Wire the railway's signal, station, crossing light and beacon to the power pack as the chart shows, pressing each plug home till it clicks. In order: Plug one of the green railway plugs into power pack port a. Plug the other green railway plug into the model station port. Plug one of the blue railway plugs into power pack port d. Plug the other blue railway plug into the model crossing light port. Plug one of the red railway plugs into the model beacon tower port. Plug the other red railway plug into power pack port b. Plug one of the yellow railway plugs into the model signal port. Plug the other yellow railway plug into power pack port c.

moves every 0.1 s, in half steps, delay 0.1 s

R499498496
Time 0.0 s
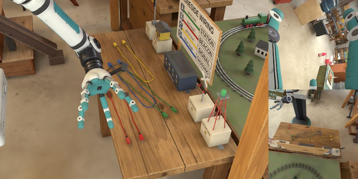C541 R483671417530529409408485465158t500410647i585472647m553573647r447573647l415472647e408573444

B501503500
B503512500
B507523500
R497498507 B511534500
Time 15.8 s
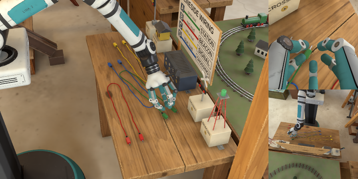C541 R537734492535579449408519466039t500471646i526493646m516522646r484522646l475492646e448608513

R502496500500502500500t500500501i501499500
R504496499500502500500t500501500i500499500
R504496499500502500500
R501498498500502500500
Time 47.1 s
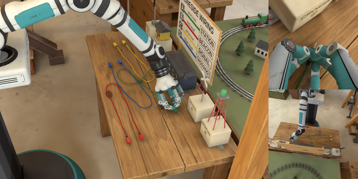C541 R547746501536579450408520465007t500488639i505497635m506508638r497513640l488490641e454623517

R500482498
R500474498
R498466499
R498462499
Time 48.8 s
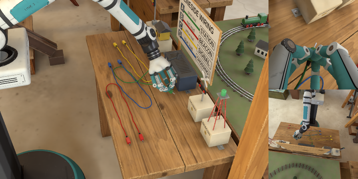C541 R539730520544578455417517447007t500488639i505497635m506508638r497513640l488490641e444606526

R455494607497470503500
R455498607499470502500
R455500607498470500500
R455500607500468500500
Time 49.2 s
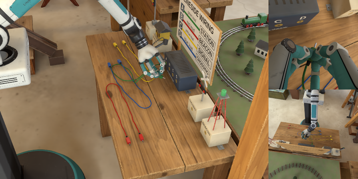C541 R530730542551578463429514431007t500488639i505497635m506508638r497513640l488490641e438604534

R457502608500468500500
R459502608500470498500
R459506608501470498500
R462508609501468498500
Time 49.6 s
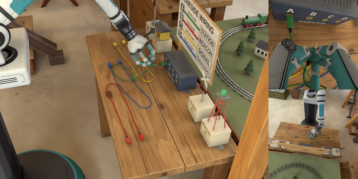C541 R521730567559577475448513416007t500488639i505497635m506508638r497513640l488490641e432603544

R464508609501468498500
R468510608503470495500
R472512609505470495500
R480516607505468495500
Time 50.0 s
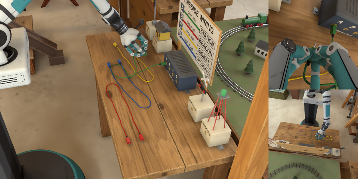C541 R513733595566575493472516405007t500488639i505497635m506508638r497513640l488490641e425607555

R492518607505468495500
R509520590506472492500
R529516565508478492500
R537510537507488494500
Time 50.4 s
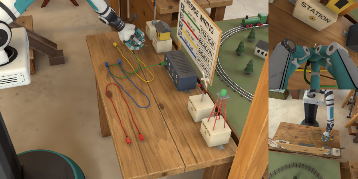C541 R512738617569572510494520402007t500488639i505497635m506508638r497513640l488490641e426616561

R534504515505496495500
R521498503
R508498498
R501496498502498500500
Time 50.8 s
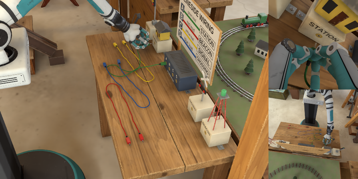C541 R519739621571569514498522403007t500488639i505497635m506508638r497513640l488490641e428620561

hold
hold
hold
hold
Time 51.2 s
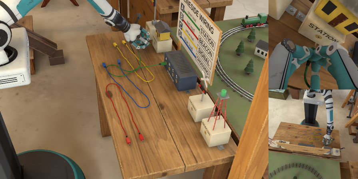C541 R519739621570569515499523403007t500488639i505497635m506508638r497513640l488490641e428620561

R504496501501502496500
R511498504503504495500
R513498503501502498500
R512498499
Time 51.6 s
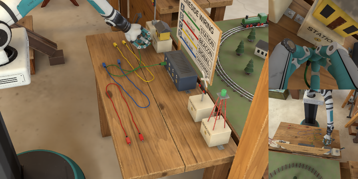C541 R521739622572568514497524403007t500488639i505497635m506508638r497513640l488490641e428622561

R510496500
R508498500
hold
R504496499501500498500
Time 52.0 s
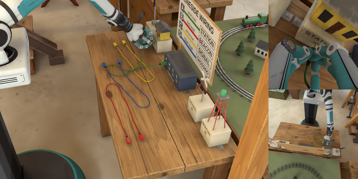C541 R523739622572568514497523403007t500488638i505497635m506508638r497513640l488490641e429623561

R501496498503500487500
R499498496505500478500
R497500497506500474500t500514492i483507487m486481482r512475480l525517479
R495498497508500473500
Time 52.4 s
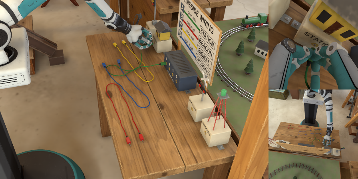C541 R523739622580557516501526404007t500488639i504498636m506507638r497513640l488490641e428625562

R498498499508500473500t500514491m485481482
R498498499506500474500t500515490i482507485m484480481r512474478l526517477
R500498498504502483500m484479480
Rt500516489i482507484l526517476
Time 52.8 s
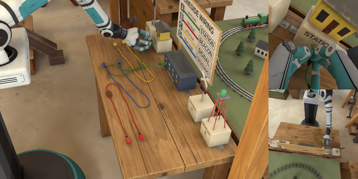C541 R523739623589543519505530405007t500489640i503498637m506507640r498513641l489490641e428630565

Ri482507484r512473477
Rl527517476
Rm483479479
R504496499i481507484
R508498500
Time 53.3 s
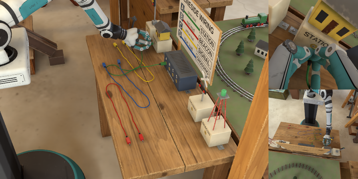C541 R523739623589542519505531405007t500489640i503498637m506507640r498513641l489490642e428630565

R512498499m483478478
R510500500t500517488i481507483r513473476l527517475
R513498501
R515498501
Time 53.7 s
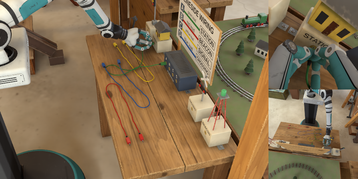C541 R524739623589542518505530405007t500489640i503498637m506507640r498513641l489490642e428631565

R516498500r513472476
R518498500
R519498502
R515498501
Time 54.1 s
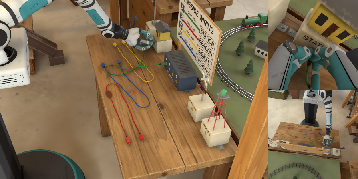C541 R525739623589542518505531405007t500489640i503499637m507507641r498513641l489491642e429632565

hold
hold
R504498499
R495496497t500516489i482506484l528515476
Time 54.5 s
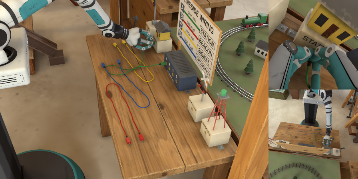C541 R525739623589542518505531405007t500489640i503499637m507507641r498513641l489491642e429632565

R493494497t500511494i489504491m487484486r508479485l521512484
R493492496t500498501i505499503m498499499r498493498l504505497
R493490496t500488505i519495509m506511505r489505504l490500504
R493488496t500489505i518495509m506511505r489505505l490500504
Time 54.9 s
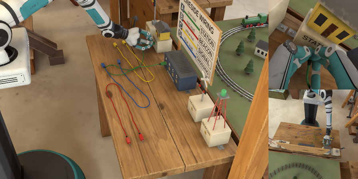C541 R525738623589542518505531405010t500487642i504498638m508508642r497514643l488490643e428631565

R489486496t500489504i519495507m506511504r488509504l486500503
R487486495t500496502i508498503m503505502r490505503l490503502
R484484493t500495501i507498501m504505501r490507501l493501501
R482480494t500494500i506498500m504505500r495504500l496500500
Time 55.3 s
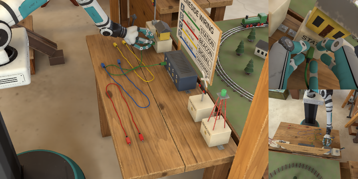C541 R522735623589542518505531405036t500475647i523493646m514520646r483522648l474492647e427627564

R477476491493494504500t500495500i505498500r499502499
R477470489484488510500m502503500
R471466482477480516500
R461466474470474521500r501500500
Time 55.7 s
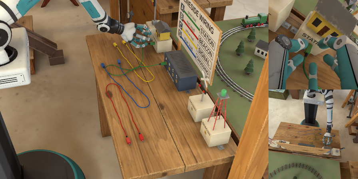C541 R516730621584550521512521403044t500470647i528491646m518524646r481524647l472491647e425616561

R456468469467468524500
R455472465467462524500
R454480461469458524500
R454484461471458525500
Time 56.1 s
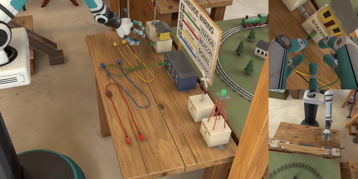C541 R506725614567569527537501407044t500470647i528491646m518524646r482525647l472491647e422600552

R464490467478464520500
R474494475487472513500
R477496479491476512500
R479496478491476512500
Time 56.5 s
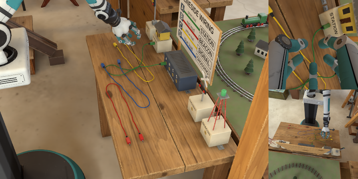C541 R499724609551580532558495419044t500470647i528491646m518524646r482525647l472491647e421593545

R470498470491468514500
R458500460492454518500
R457502457494450518500
R459508458500454516500
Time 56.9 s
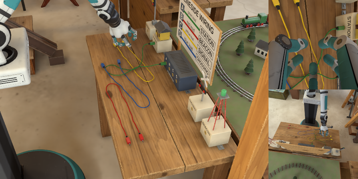C541 R492723603534586538578498437044t500470647i528491646m518524646r482524647l472491647e421590540

R463510463506456515500
R462516462509452514500
R459522458514446515500
R464526461520450514500
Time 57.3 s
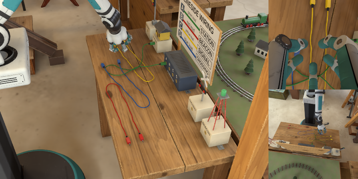C541 R482727594504586551596511474044t500470647i528491646m518524646r482524647l472491647e428591532

R475528471521460510500
R483526481516472507500
R489524490509484504500
R495514495505494503500
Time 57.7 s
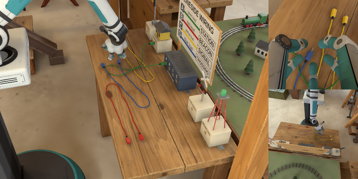C541 R477733590487579560598518497044t500470647i528491646m518524646r482524647l472491647e436597529

R497504497
R499498496500500500500
hold
R500498498
R506508501
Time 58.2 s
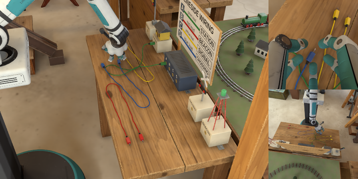C541 R477734590487578561598518498044t500470647i528491646m518524646r482524647l472491647e436598529

R513522505500502500500
R516530507500506500500
R513530505500506500500
R509526502500504500500
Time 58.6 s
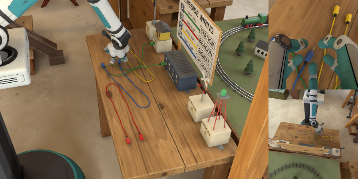C541 R480739592488579561598519496044t500470647i528491646m518524646r482524647l472491647e440604531

R504522499500504500500
R501518498500504500500
R501516498t500501500r501499500l501500500
R500510498t500502499i499501499m499499499r501498499l502500499
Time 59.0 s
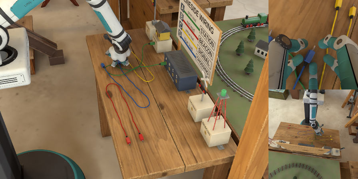C541 R481744592489579561598519493044t500470647i528491646m518524646r482524647l472491647e441607532

R498506499t500508497i490503496m494492496r505492496l509504496
R498506500t500516493i479507490m487483490r511483490l519508490
Rt500523487i469510480m481474481r518474481l530512481
Rt500524484i468510476m480473476r519472476l531512476
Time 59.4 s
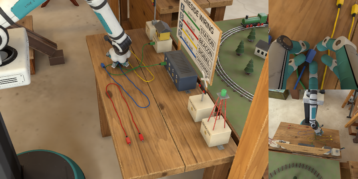C541 R482746592489579561598519493027t500478644i520494643m512517643r488518643l481492643e442608532

Rt500514491i481506486m488483486r512477482l523514482
Rt500506497i493503497m492490493r505483490l516512489
Rt500501501i501500502m496496498r500490496l508510494
Rt500504498i497502499m494493495r503487492l512511491
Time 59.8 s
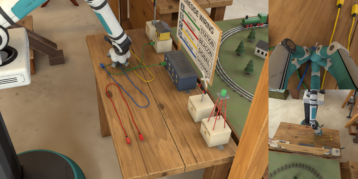C541 R482746592489579561598519493009t500488639i505498635m507508638r497514640l489490641e442608532

R500500498t500506496i495503496m492491492r504484490l514511489
Rt500507495i493503495m492490491r505483489l515511488
Rt500508495r505483488l515512487
R498496499i493503495m491489490r506483488l516512487
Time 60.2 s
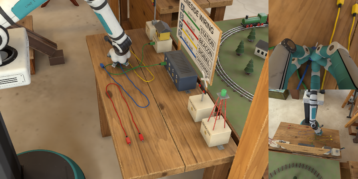C541 R482746592489579561598519493009t500487640i505497636m507508639r497514640l489491641e442608532

R498494499
R499488496r505483488
R499482496
R500472498
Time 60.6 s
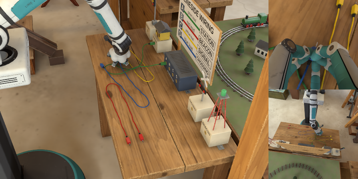C541 R482745592489579561598519493009t500488640i505497636m507508639r497514640l489491641e442608532

R498464499
R498460499
R500462498
R500474498
